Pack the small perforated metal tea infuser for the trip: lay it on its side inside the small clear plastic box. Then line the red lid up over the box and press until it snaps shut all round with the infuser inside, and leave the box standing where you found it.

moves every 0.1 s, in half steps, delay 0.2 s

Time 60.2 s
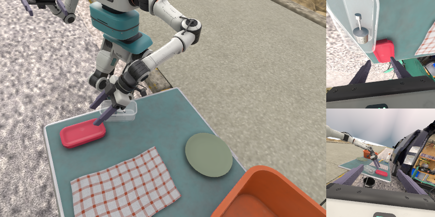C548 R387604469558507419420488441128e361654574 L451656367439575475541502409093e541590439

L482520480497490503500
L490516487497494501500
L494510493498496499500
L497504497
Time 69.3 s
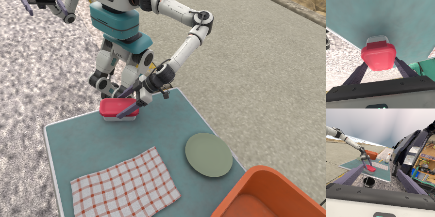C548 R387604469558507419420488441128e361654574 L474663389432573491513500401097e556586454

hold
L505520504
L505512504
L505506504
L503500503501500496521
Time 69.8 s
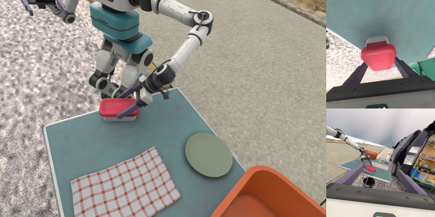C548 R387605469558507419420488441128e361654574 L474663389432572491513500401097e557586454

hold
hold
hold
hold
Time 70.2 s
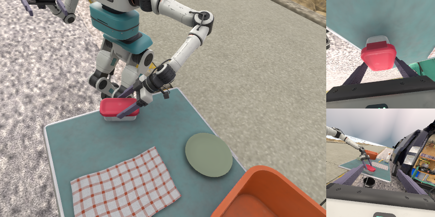C548 R387604469558507419420488441128e361654574 L474663390433573491513500401110e557586455

hold
L500498500
L504492501
L510480502
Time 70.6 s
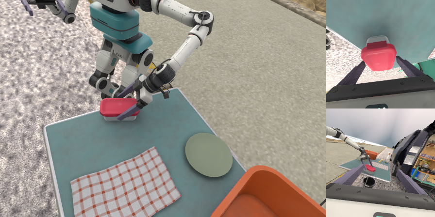C548 R387604469558507419420488441128e361654574 L474663390433574491513500401118e557586455

L521460502
L531440504
L537424504e523494533
L539416505e522496532
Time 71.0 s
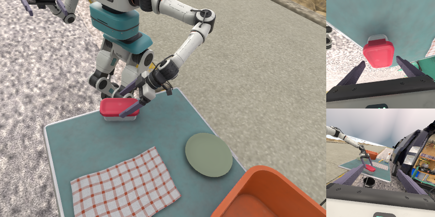C548 R387604469558507419420488441128e361654574 L479654390433574491513500401118e560583459

L535428503e516498526
L526444504
L518466503
L509480499
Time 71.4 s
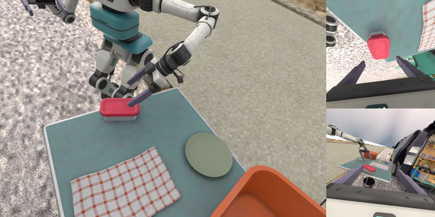C548 R387604469558507419420488441128e361654574 L487637391433574491513500401118e563583465

L504492500
hold
L500500500
hold
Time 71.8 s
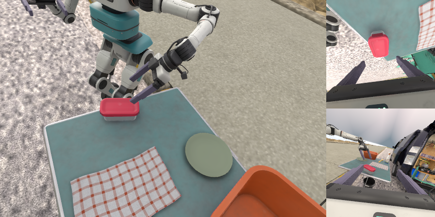C548 R387604469558507419420488441128e361654574 L488636391433574491513500401118e564583466

hold
L500500500
hold
hold
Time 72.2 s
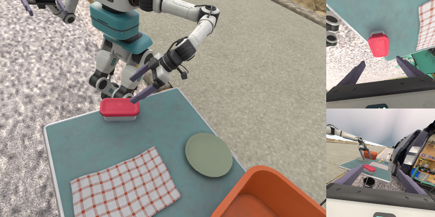C548 R387604469558507419420488441128e361654574 L488636391433574491513500401118e564583466

hold
hold
hold
hold
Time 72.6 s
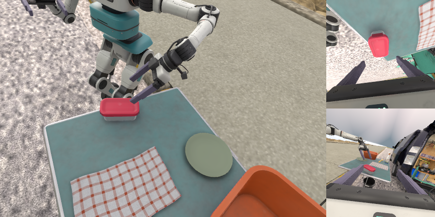C548 R387604469558507419420488441128e361654574 L488636391433574491513500401118e564583466

done
